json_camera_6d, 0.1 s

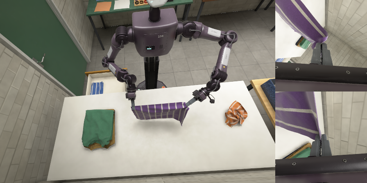R -30 120 941, 9 98 18, -4 18 -98, 2. L 354 92 920, -76 62 19, -14 12 -98, 2. Base. Camera 2014, -9 -45 -89
{"right": {"position": [-0.030, 0.120, 0.941], "rotation": [0.995, -0.083, -0.059, -0.043, 0.183, -0.982], "gripper": 0.002}, "left": {"position": [0.354, 0.092, 0.920], "rotation": [0.634, 0.774, 0.007, -0.142, 0.124, -0.982], "gripper": 0.002}, "base": [0.000, 0.000, 0.000]}

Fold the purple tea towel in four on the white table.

{"right": {"position": [-0.030, 0.112, 0.941], "rotation": [0.995, -0.083, -0.058, -0.043, 0.175, -0.984], "gripper": 0.000}, "left": {"position": [0.354, 0.086, 0.921], "rotation": [0.626, 0.775, 0.087, -0.083, 0.176, -0.981], "gripper": 0.001}, "base": [0.000, 0.000, 0.000]}
